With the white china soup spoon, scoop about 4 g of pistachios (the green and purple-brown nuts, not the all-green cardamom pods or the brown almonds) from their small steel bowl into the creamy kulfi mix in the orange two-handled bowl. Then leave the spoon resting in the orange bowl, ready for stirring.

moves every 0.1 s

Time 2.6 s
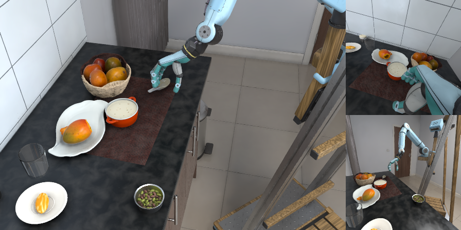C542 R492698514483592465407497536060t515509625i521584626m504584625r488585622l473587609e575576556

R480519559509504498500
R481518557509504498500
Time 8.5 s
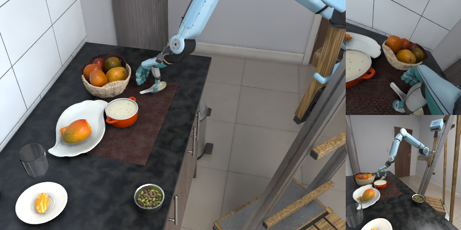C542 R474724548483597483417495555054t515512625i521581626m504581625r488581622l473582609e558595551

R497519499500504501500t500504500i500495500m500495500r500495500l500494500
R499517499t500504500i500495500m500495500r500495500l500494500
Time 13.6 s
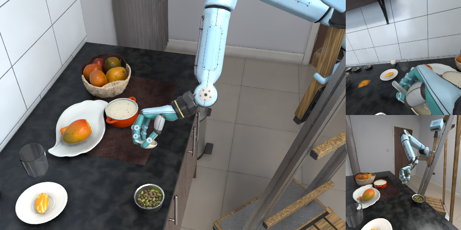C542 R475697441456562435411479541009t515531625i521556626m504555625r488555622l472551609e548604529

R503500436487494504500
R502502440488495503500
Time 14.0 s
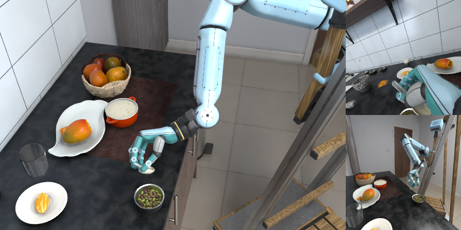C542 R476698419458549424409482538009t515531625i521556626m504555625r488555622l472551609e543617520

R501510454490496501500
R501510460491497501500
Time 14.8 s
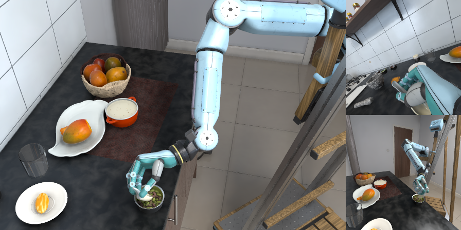C542 R475702404462539417408485535009t515531625i521556626m504555625r488555622l472551609e540631510

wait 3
R501499501
hold
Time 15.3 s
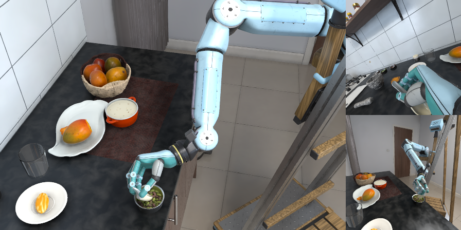C542 R475702404461539417408485535009t515531625i521556626m504555625r488555622l472551609e540631510

hold
hold
R501504502498499500500
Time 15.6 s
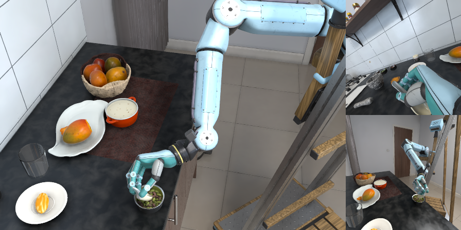C542 R475702404461539417408485535009t515531625i521556626m504555625r488555622l472551609e540631511

R502509504497497500500
R502514506495496500500
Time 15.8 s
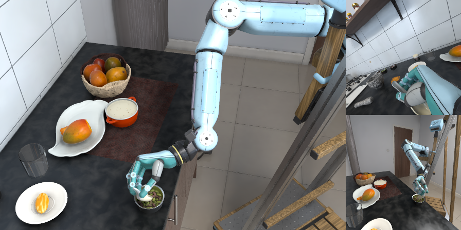C542 R475704404463538415407485534009t515531625i521556626m504555625r488555622l472551609e540633512

R503515506495496500500
R503516506496497500500
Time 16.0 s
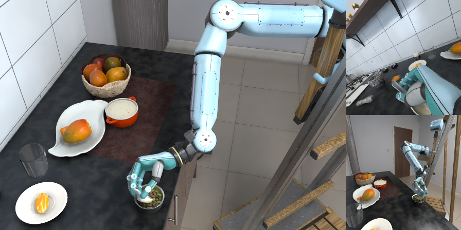C542 R476706405465535413406486533009t515531625i521556626m504555625r488555622l472551609e539636514

R503513505
R503510505
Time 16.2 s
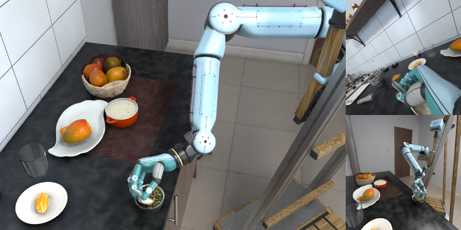C542 R476709406466534412406487531009t515531625i521556626m504555625r488555622l472551609e539639515

R503507505501500499500
R503507506505500498500
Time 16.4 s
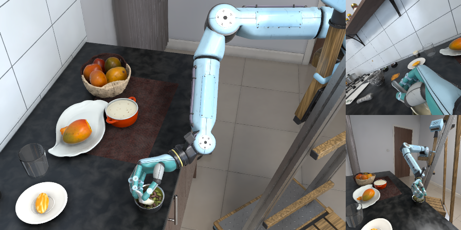C542 R476711407466534412406487531009t515531625i521556626m504555625r488555622l472551609e539640516

R504506505508500497500
R503505504512500495500
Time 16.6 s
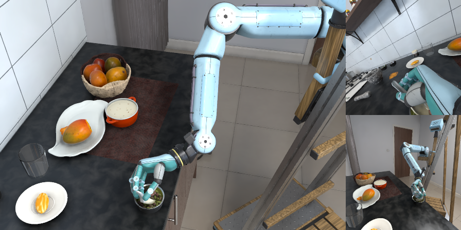C542 R477712408467539414406488531009t515531625i521556626m504555625r488555622l472551609e539638516

R502504502515500494500
R501504499517500493500
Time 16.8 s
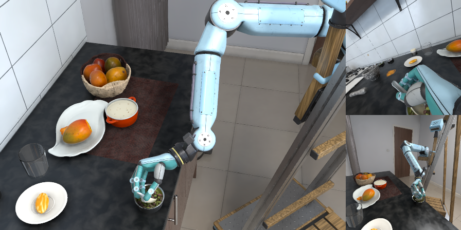C542 R477714409468547418405489530009t515531625i521556626m504555625r488555622l472551609e540633513

R500503496518500493500m501498500
R498502494518500493500
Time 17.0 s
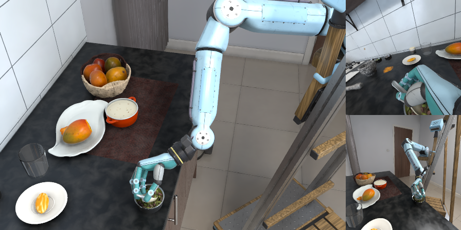C542 R477715409471557423405490529009t515531625i521556626m504555625r488555622l472551609e541627509

R497501492518500492500
R497500491518500492500
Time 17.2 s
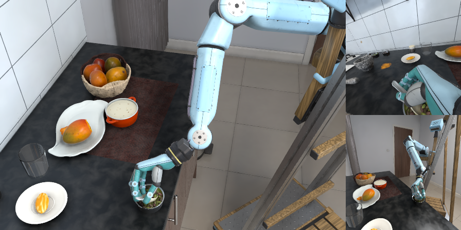C542 R477716408474566430404491527009t515531625i521556626m505555626r488555622l472551609e542622503

R497498490519500493500
R497495490519500493500
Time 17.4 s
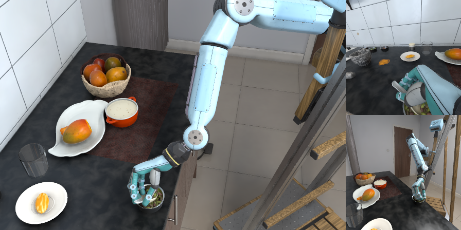C542 R476717406477575437404493526009t515531625i521556626m505555626r488555622l472551609e545617495

R498491490518500493500
R498487491515500494500
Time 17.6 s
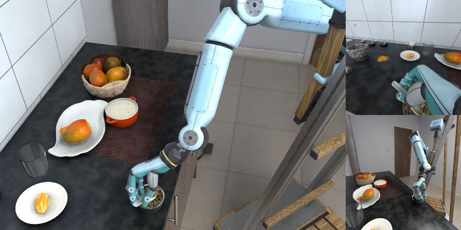C542 R475716405481582446403495526009t515531625i521556626m505555626r488555622l472551609e549612486

R499485492512500495500
R499488495
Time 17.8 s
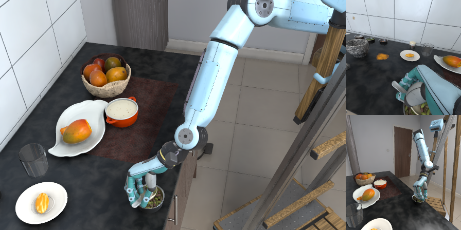C542 R475714404484587453403496525009t515531625i521556626m505555626r488555622l472551609e553608480

hold
hold
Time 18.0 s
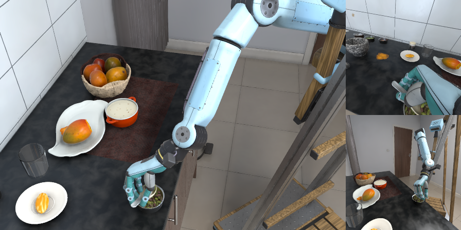C542 R475713403485588455403497525009t515531625i521556626m505555626r488555622l472551609e554607478

R502499500501500500500
hold
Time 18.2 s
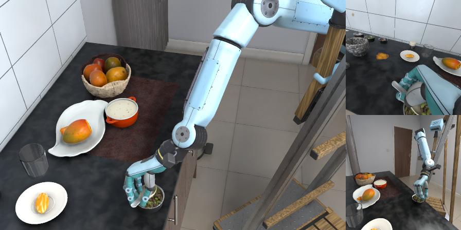C542 R475713403485588455403496525009t515531625i521556626m505555626r488555622l472551609e554607478

hold
R501496500496501501500
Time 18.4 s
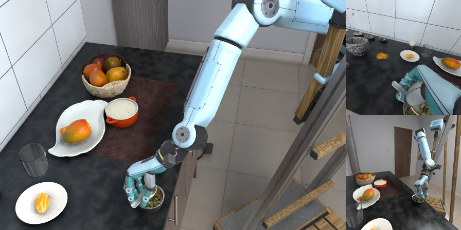C542 R475713403485588455403496525009t515531625i521556626m505555626r488555622l472551609e554607478

R500494499492501503500
R500492498487500506500
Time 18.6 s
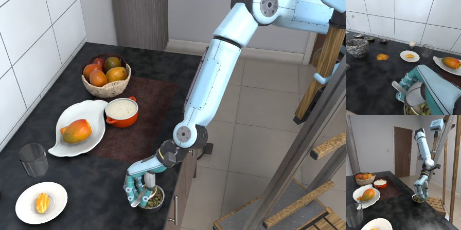C542 R475712403484586452403496526009t515531625i521556626m505555626r488555622l472551609e554607479

R501492498484500507500
R502491499482500508500
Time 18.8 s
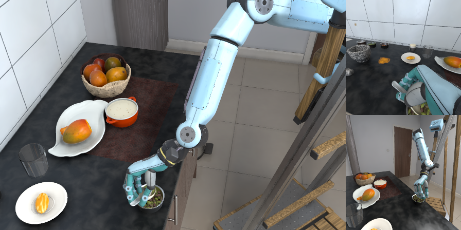C542 R474710402480581445404494526009t515531625i521556626m505555626r488555622l472551609e551608484

R502490501481500508500
R503490503480500508500t500514496m500498498r500497498
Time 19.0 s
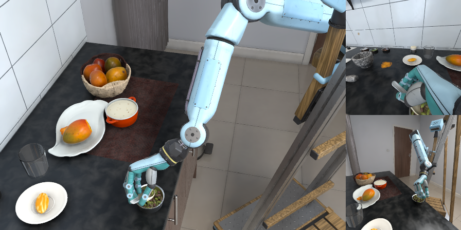C542 R474709402476573436404492527009t515531625i521556626m505555626r488555622l472551609e548611491

R503491505480500508500
R505492507480500508500
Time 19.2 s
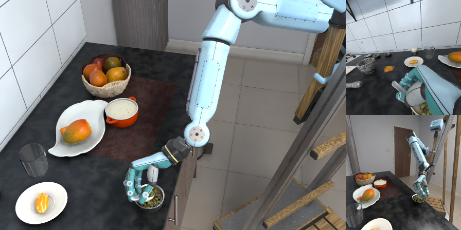C542 R474707402472564428405491528009t515531625i521556626m505555625r488555621l472551609e545616498

R506493509480500508500
R506494510482500507500
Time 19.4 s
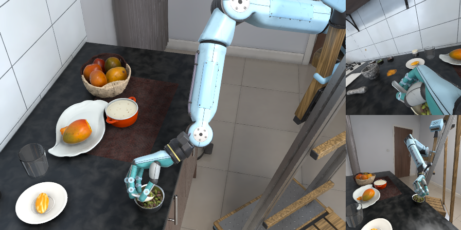C542 R475705403469554421405489530009t515531625i521556626m505555625r488555621l472551609e542621504

R505496509486500506500t501514496r500498499
R504498506492500504500
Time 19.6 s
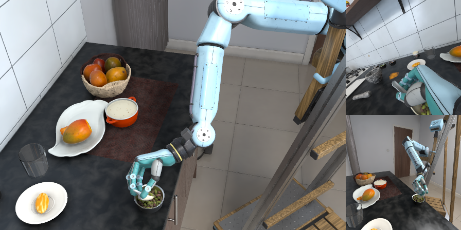C542 R476704405467545417406489531009t515531625i521556626m505555625r487555621l472551609e541626509

R502499503496500502500
hold
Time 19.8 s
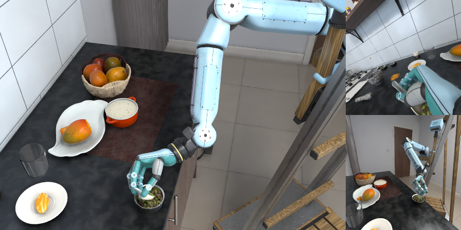C542 R476704405467542415406488531009t515531625i521556626m505555625r487555621l472551609e541627511

hold
hold
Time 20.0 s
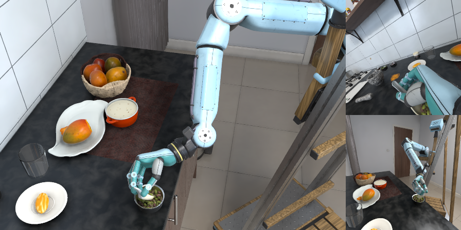C542 R476704405467541415406488531009t515531625i521556626m505555625r487555621l472551609e540628511

hold
hold
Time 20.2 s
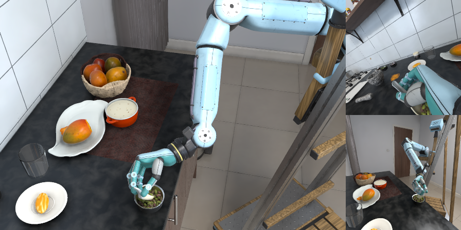C542 R476704405467541415406488531009t515531625i521556626m505555625r487555621l472551609e540628511

R501499498503500499500
R500500496507500497500
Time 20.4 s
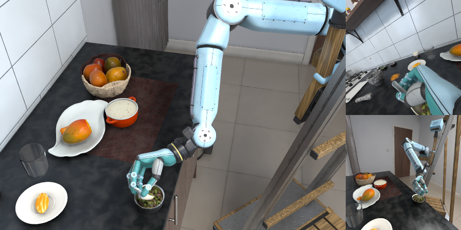C542 R476704405467542416406488531009t515531625i521556626m505555625r487555621l472551609e541627510

R498500494512500495500
R497500493516500494500
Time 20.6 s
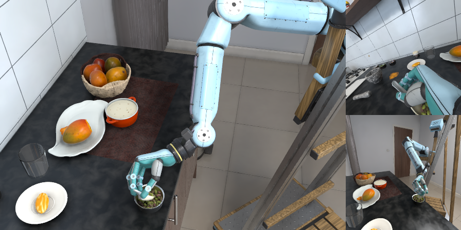C542 R476705404468548418405489530009t515531625i521556626m505555625r487555621l472551609e541624508

R497500491519500493500
R497501492520500492500
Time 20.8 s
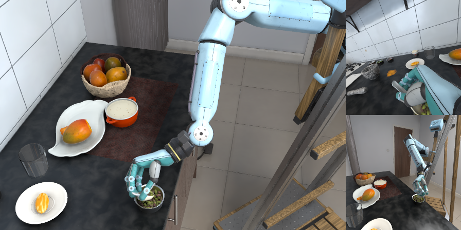C542 R475706403471558424405490529009t515531625i521556626m505555625r487555621l472551609e543618502

R496502494521501492500
R496502497521501492500
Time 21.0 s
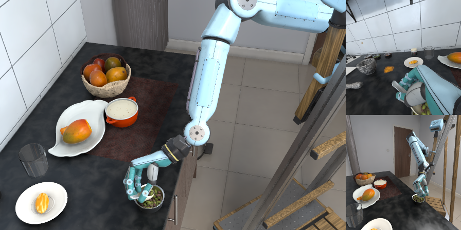C542 R474707402474568432404491528009t515531625i521556626m505555625r487555621l472551609e546613495

R495502500522501492500
R494500505521501493500
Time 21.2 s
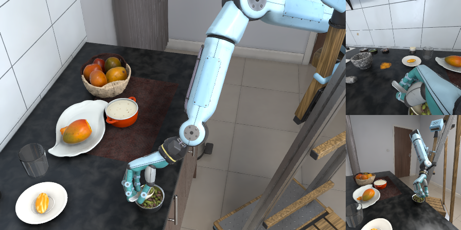C542 R473708403477578442404493528009t515531625i521556626m505555625r487555621l472551609e550608487

R490495518516502496500
R485491533510503499500
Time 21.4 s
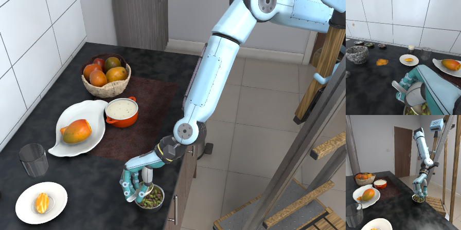C542 R472708405480585451404493527009t515531625i521556626m505555625r487555621l472551609e554605481

R480488548505504502500
R478489556501505504500
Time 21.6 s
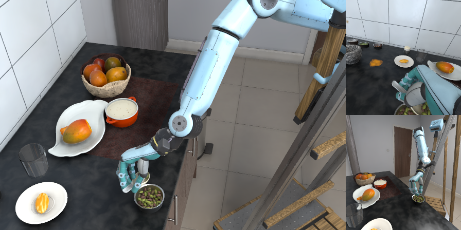C542 R468706413478586455405491529009t515531625i521556626m505555625r487555621l472551609e554602483

R476489560499505505500
R476491561498505505500
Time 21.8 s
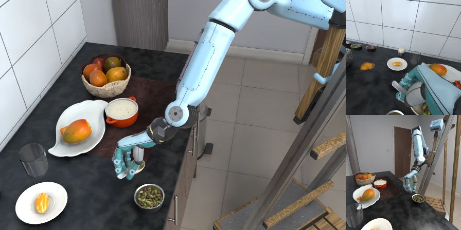C542 R464704423474585455406488532009t515531625i521556626m505555625r487555621l472551609e553600490

R475492562497504504500
R475493562497504504500
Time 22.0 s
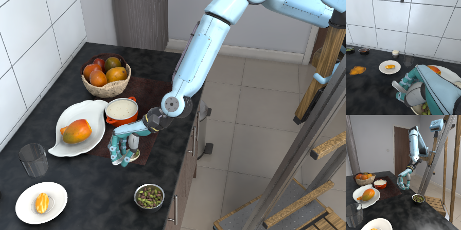C542 R459703434470584455407486535009t515531625i521556626m505555625r487555621l472551609e551600498

R475494562496504503500t500514496m500499500l501500500
R475495562496505502500
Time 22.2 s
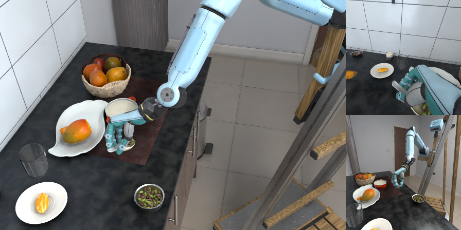C542 R455702445468582454408485538009t515531625i521556626m505555625r487555621l472551609e550600506

R474497563495505501500
R475498562495504501500
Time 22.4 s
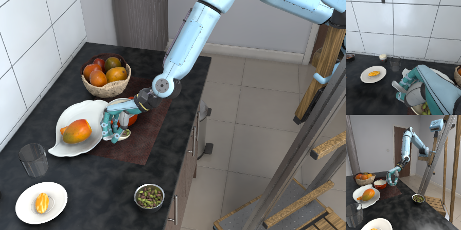C542 R450702457466581452410486541009t515531625i521556626m505555625r487555621l473551609e549600514

R475499562495504501500
R475499560495504500500
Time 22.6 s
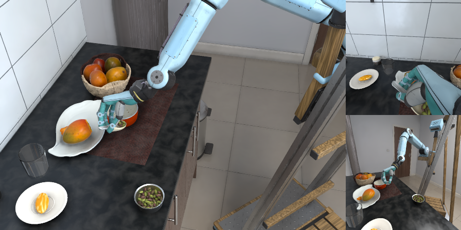C542 R445702468464579451411487543009t515531625i521556626m505555626r487555621l473551609e548602522

R476499557494504500500
R478499553494504500500
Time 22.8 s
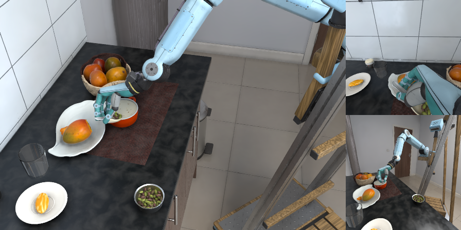C542 R441702478463578449412488546009t515531625i521556626m505555626r487555621l473551609e548604529

R481499547495503499500
R484498539496503499500
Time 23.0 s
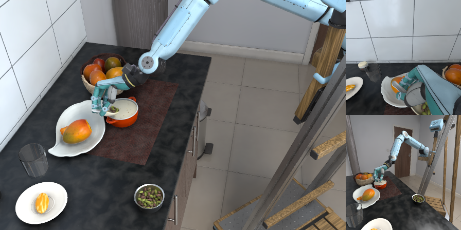C542 R437702487462576447413490548009t515531625i521556626m505555626r487555621l473551609e548607535

R488499530497502499500
R493499520498502500500
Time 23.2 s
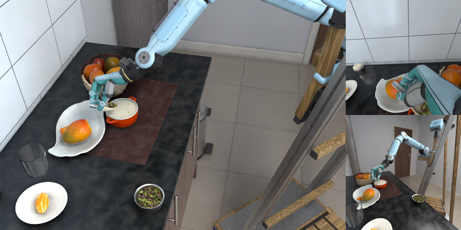C542 R434702493462575446414492550009t515531625i521556626m505555626r487555621l473551609e548608539

R497499511
hold
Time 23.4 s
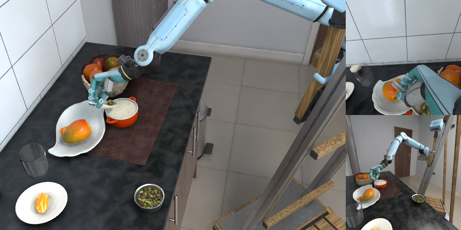C542 R433702495461575446414492551009t515531625i521556626m505555626r487555621l473551609e548609540

hold
hold
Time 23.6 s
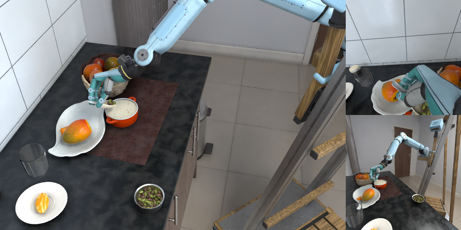C542 R433702496461575446414492551009t515531625i521556626m505555626r487555621l473551609e548609541

hold
hold
R501498499
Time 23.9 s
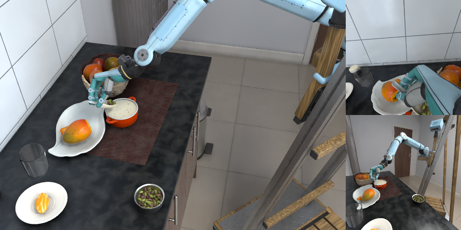C542 R433702496461575446414492551009t515531625i521556626m505555626r487555621l473551609e548609541

R501498498
hold
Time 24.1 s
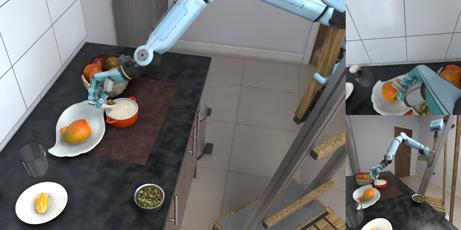C542 R433702496461575446414492551009t515531625i521556626m505555626r487555621l473551609e548609540

hold
hold
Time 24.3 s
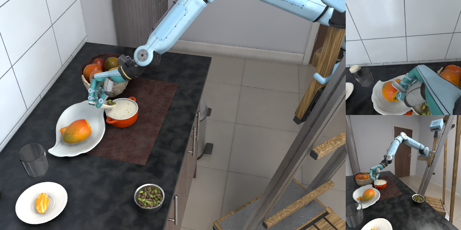C542 R433702495461575446414492551009t515531625i521556626m505555626r487555621l473551609e548609540

R501497503496501501500
R501495506491503502500
